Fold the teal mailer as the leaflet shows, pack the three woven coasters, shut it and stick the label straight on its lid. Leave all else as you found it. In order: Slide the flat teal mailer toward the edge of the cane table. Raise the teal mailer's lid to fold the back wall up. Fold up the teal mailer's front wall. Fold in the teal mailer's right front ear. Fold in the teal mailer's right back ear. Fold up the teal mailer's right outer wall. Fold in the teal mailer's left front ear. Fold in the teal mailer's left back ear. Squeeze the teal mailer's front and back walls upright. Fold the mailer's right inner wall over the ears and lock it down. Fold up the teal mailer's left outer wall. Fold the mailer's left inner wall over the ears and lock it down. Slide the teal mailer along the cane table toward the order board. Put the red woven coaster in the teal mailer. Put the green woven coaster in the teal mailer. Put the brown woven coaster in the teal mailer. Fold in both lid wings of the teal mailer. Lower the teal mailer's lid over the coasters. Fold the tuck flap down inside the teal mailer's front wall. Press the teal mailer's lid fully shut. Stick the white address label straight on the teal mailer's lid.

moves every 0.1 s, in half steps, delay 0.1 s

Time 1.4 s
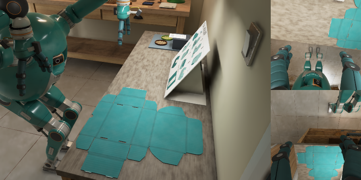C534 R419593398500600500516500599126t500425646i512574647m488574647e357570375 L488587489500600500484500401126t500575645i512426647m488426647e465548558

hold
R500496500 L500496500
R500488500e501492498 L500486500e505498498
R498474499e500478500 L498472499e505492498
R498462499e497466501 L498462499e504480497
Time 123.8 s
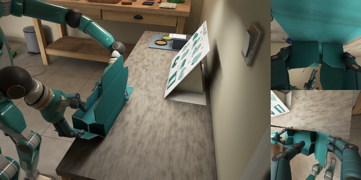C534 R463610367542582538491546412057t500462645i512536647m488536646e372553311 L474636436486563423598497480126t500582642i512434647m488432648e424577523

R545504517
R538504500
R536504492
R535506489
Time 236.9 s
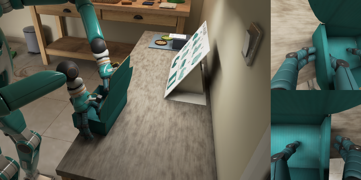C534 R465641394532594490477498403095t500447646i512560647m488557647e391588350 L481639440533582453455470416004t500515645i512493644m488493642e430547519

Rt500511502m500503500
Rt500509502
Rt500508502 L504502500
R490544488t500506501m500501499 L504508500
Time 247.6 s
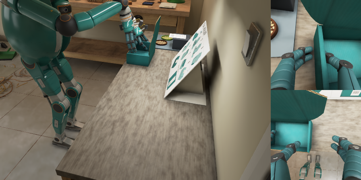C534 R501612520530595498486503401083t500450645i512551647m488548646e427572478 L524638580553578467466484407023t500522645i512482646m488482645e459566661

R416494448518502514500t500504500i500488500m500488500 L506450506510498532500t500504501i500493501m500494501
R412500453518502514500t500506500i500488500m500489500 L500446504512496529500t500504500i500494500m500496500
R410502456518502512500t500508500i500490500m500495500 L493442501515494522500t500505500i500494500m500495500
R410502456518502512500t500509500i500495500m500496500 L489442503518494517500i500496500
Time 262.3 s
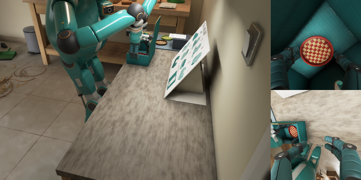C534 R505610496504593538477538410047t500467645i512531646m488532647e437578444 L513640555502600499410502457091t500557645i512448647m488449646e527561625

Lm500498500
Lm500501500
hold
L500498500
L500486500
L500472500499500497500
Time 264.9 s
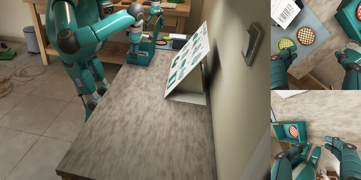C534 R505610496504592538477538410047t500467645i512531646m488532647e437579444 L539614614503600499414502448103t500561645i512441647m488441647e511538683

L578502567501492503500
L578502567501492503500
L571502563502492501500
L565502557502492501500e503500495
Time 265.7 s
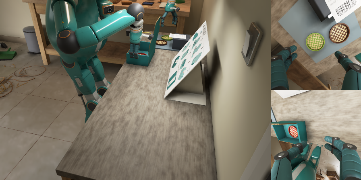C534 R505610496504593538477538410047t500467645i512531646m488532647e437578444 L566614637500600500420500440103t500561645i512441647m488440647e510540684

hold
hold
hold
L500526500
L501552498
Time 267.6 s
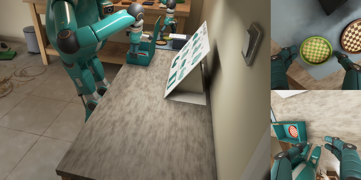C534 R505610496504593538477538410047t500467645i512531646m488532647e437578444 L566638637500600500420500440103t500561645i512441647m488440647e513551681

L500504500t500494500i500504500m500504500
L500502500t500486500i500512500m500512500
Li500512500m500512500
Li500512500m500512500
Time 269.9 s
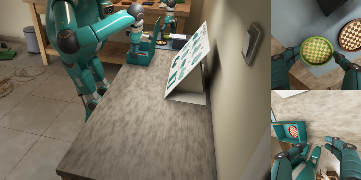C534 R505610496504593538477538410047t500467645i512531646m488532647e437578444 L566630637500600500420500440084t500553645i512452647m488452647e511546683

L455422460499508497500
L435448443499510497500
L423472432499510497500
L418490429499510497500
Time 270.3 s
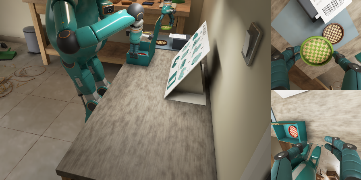C534 R505610496504593538477538410047t500467645i512531646m488532647e437578444 L558615630503600499417502444084t500553645i512452647m488452647e509541685

L416494428499510497500e509492487
L414496427499510497500e516492479
L417496426499510497500
L419498423499510497500
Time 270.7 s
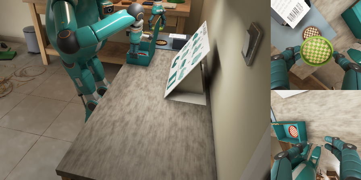C534 R505610496504593538477538410047t500467645i512531646m488532647e437578444 L540614614506600499413504451084t500553645i512452647m488452647e510539683

L424498418497508496500
L431502413498506499500
L443504408498506499500
L455506401e546512397
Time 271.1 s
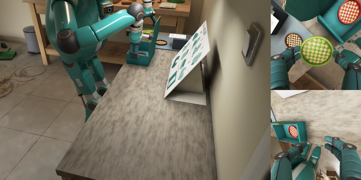C534 R505610496504593538477538410047t500467645i512531646m488532647e437578444 L523614597508600498410506456084t500553645i512452647m488452647e518541672

L464508394
L472510392
L475510394
L477512399
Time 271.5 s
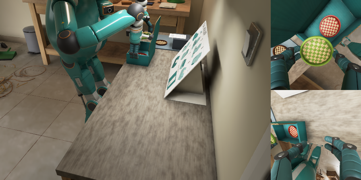C534 R505610496504593538477538410047t500467645i512531646m488532647e438578444 L515615575509600498410507457084t500553645i512452647m488452647e527545648

L480510410
L489506440
L495502470
L498500490
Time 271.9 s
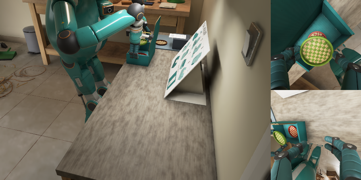C534 R505610496504593538477538410047t500467645i512531646m488532647e437578444 L511617556508600498410507457084t500553645i512452647m488452647e528548628

hold
hold
hold
L504524500501500503500t500483500i500513499m500513499
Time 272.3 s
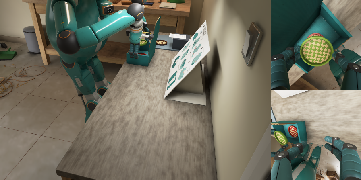C534 R505610496504593538477538410047t500467645i512531646m488532647e437578444 L511617555508600497410507457084t500553645i512452647m488452647e528548627

L510546498t500472498i500521498m500521498
L510558498502502505500t500467496i500524497m500525497
L508554498t500466495i500526497m500526497
L505556498500500504500
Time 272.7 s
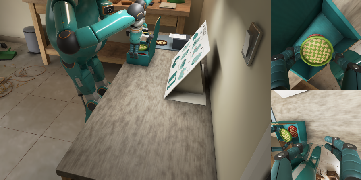C534 R505610496504593538477538410047t500467645i512531646m488532647e437578444 L512628555505600498409504458082t500552645i512453646m488453646e528555627

L503552499502500505500
L502536501
L502518501
L500510500
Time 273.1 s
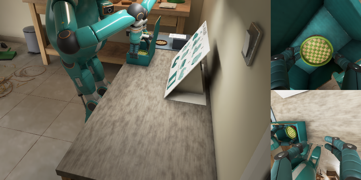C534 R505610496504593538477538410047t500467645i512531646m488532647e437578444 L513636555503600499409502458081t500552645i512453646m488453646e527560626

L498510499t500475498i500520498m500520498
L500506500t500491500i500507500m500507500
Lt500501500i500499500m500499500
L500500500t500502500i500498500m500498500
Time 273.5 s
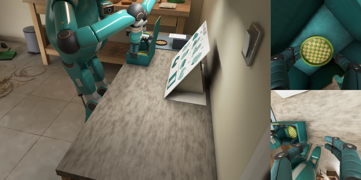C534 R505610496504593538477538410047t500467645i512531646m488532647e437578444 L513637555503600499409502458083t500553645i512453646m488453646e527561626

Lt500502500i500497500m500497500
Lt500503500i500496500m500496500
Lt500503500i500495500m500495500
Lt500501500
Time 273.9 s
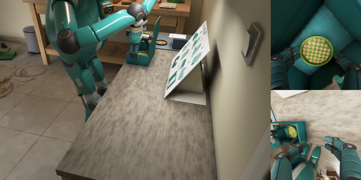C534 R505610496504593538477538410047t500467645i512531646m488532647e437578444 L513637555503600499409502458092t500557645i512448646m488448646e527561626

Lt500499500
hold
Lt500499500
hold
L500498500
L500488500499500497500
L500474500
L497460501499500497500
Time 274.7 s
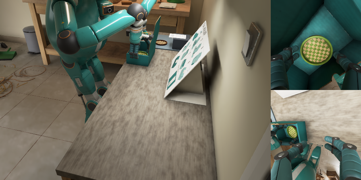C534 R505610496504593538477538410047t500467645i512531646m488532647e437578444 L513636555504600499409503458092t500556645i512446646m488446646e527560626

L496450503499500497500e504462502
L495448502500500496500
L495446504500500496500t500503500i500496500m500496500
L500434518t500505500i500494500m500494500
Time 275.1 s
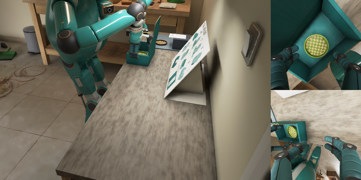C534 R505610496504593538477538410047t500467645i512531646m488532647e437578444 L512625555507600498409505458093t500556645i512446646m488446646e528553627

L508424536
L512444566
L518474594
L522496607499494502500
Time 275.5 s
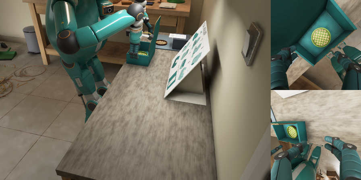C534 R505610496504592538477538410047t500467645i512531646m488532647e437578444 L514612566507600498409506458103t500560645i512440646m488441646e528545636

L524502608501490503500
L532504606503484504500
L544504601502480505500
L560504591500478504500e460486587
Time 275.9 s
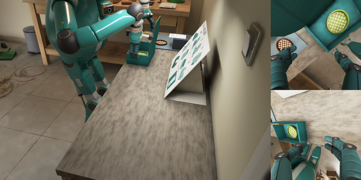C534 R505610496504592538477538410047t500467645i512531646m488532647e437578444 L521613591505600499414504448103t500561645i512440646m488440646e521543666

L573504580501476503500
L586506569503476504500
L595506555502478505500
L594504548501480503500
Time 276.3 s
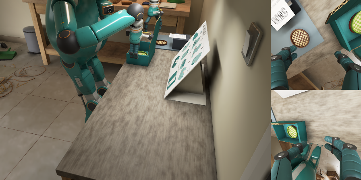C534 R505610496504592538477538410047t500467645i512531646m488532647e437578444 L536614605502600500423501436103t500561645i512440646m488440646e516541675

L583502540501482503500
L556502527502486501500
L527502512
L509500505500498500500
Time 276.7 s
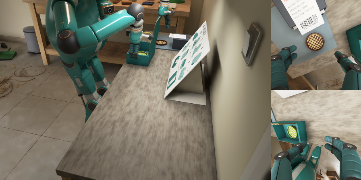C534 R505610496504593538477538410047t500467645i512531646m488532647e437578444 L551614612500600500431500427103t500561645i512440646m488440646e516542677

L502500501
hold
hold
hold
L500526500
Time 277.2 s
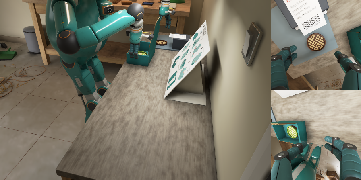C534 R505610496504593538477538410047t500467645i512531646m488532647e437578444 L552614612500600500431500427103t500561645i512440646m488440646e516543677

L500552500
L499566502
L499562502e506524494
L500564500e505524491
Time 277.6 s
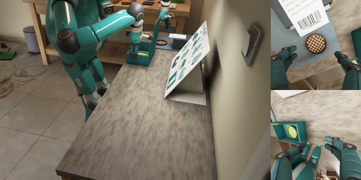C534 R505610496504593538477538410047t500467645i512531646m488532647e437578444 L552623612500600500431500427103t500561645i512440646m488440646e516547676

L500562500
L500546500
L497532501
L502514501
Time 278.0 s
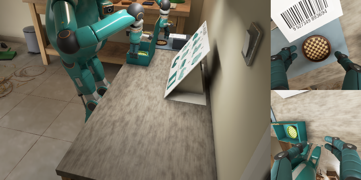C534 R505610496504593538477538410047t500467645i512531646m488532647e437578444 L552636612500600500431499427103t500561645i512440646m488440646e517553674

L502506501
L500502500
hold
hold
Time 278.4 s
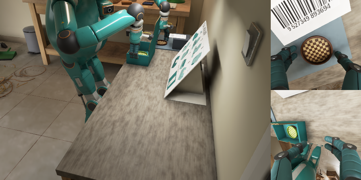C534 R505610496504593538477538410047t500467645i512531646m488532647e437578444 L552638612500600500431500427103t500561645i512440646m488440646e517553674

hold
L500500500
L500502500
L500506500
L500506500
L500504500t500488500i500509500m500509500
Lt500484500i500512500m500512500
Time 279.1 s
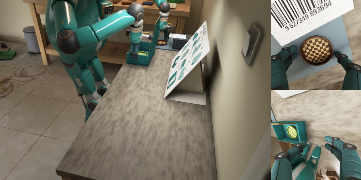C534 R505610496504593538477538410047t500467645i512531646m488532647e437578444 L552639613500600500431500427102t500560645i512440646m488441646e517554674

Lt500488500i500512500m500512500
Lt500500501i500501500m500512500
Lt500504501i500502501m500502501
L501504498t500499501i500504501m500503501
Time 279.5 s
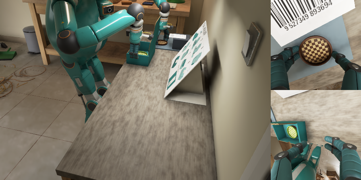C534 R505610496504593538477538410047t500467645i512531646m488532647e437578444 L552639613500600500431500427086t500553646i512448646m488450646e517554674

Lt500494500i500506500
Li500505500
Lt500492500i500508500m500506500
L500504500t500492500
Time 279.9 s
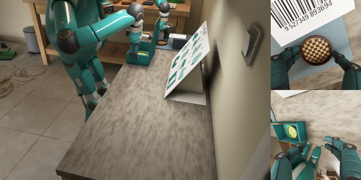C534 R505610496504593538477538410047t500467645i512531646m488532647e437578444 L552639612500600500432500427085t500552646i512450647m488450647e517554674

Li500508500
Lt500492500
hold
hold
L498506499
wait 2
L500494500
L500476500
L501438498500502500500
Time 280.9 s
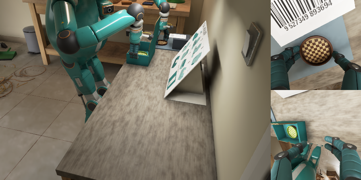C534 R505610496504593538477538410047t500467645i512531646m488532647e437578444 L552639613500600500432500427085t500552646i512450647m488451647e517554674

L496408498501506498500
L475404487499512497500
L451418476499520497500
L429446464500524496500
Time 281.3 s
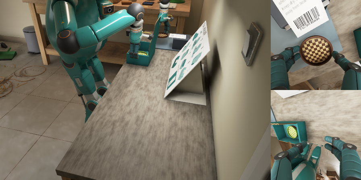C534 R505610496504593538477538410047t500467645i512531646m488532647e437578444 L550622611501600500428501430084t500552646i512450647m488451647e516546676

L413468456500524496500
L407486448500522496500
L412494439498522495500e521496466
L422500426497524496500e532502445
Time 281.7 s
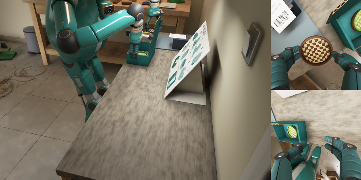C534 R505610496504593538477538410047t500467645i512531646m488532647e437578444 L533614603505600499417504444084t500552646i512450647m488451647e516542675

L432502416499522497500e539510423
L448506406501516498500e540516404
L462508402500508500500e536518395
L471512398e530520389
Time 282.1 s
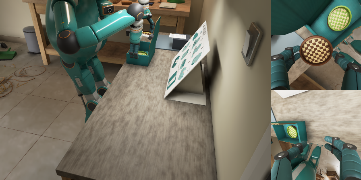C534 R505610496504593538477537410047t500467645i512531646m488532647e437578444 L517614583509600498410507458084t500552646i512450647m488451647e526545654

L475512398e520518391
L479508400498500499500
L481508413
L487508443
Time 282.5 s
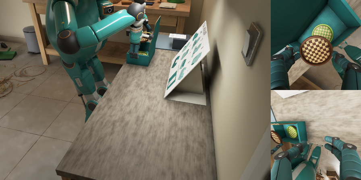C534 R505610496504593538477537410047t500467645i512531646m488532647e438578444 L512617561508600498409507458084t500552646i512450647m488451647e528548631

L495504472
hold
hold
L500500500
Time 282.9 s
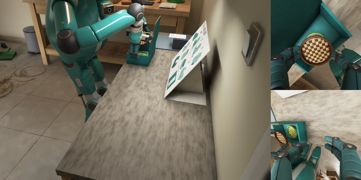C534 R505610496504593538477538410047t500467645i512531646m488532647e437578444 L510617555508600498410507458084t500552646i512450647m488451647e528549627

hold
L500504500t500489500i500510500m500508500
L507528499501500503500t500479499i500518500m500516500
L514556499502500505500t500469496i500525498m500523498
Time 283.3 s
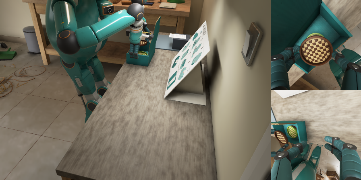C534 R505610496504593538477538410047t500467645i512531646m488532647e437578444 L511618555508600497409506458084t500552646i512450647m488451647e528549628

L513568498502500505500t500469496i500525498m500523498
L507566499502500505500t500467495i500526497m500524497
L503544499
L500522500t500473492i500523495m500524495
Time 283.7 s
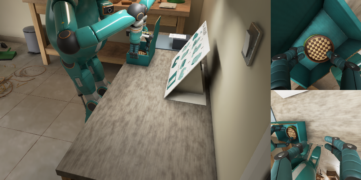C534 R505610496504593538477538410047t500467645i512531646m488532647e437578444 L513632555504600499409503458043t500529643i512469645m488468645e528557627

L500512500t500515503i500489502m500490502
L500510500
hold
L502502501t500513502i500490501m500488501
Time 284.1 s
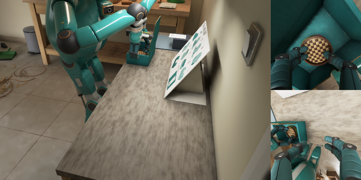C534 R505610496504593538477538410047t500467645i512531646m488532647e437578444 L513634555504600499409503458046t500531644i512468646m488468646e527559627

Lt500512502i500491501m500490501
Lt500514502i500490501m500488501
Lt500515502i500489501m500487501
Lt500517502i500488501m500486501
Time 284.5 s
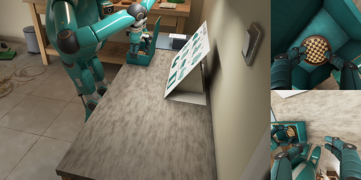C534 R505610496504592538477538410047t500467645i512531646m488532647e437579444 L513634555504600499409503458047t500532644i512468646m488468646e527559627

Lt500518502i500487501m500485501
Lt500518501i500486501m500484501
Lt500519501i500486501m500484501
L498510504i500485501m500484501
L500514504t500521500i500484501m500483501
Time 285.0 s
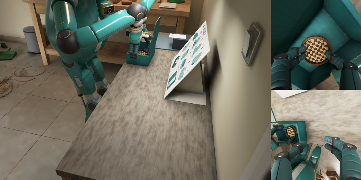C534 R505610496504593538477538410047t500467645i512531646m488532647e437579444 L513633555504600498409503458050t500534645i512466646m488466646e527559627

L502516505502500501500t500524499i500481500m500480500
Lt500535497i500470498m500469498
Lt500545494i500460496m500459496
Lt500549493i500456495m500455495
Lt500550491m500454493
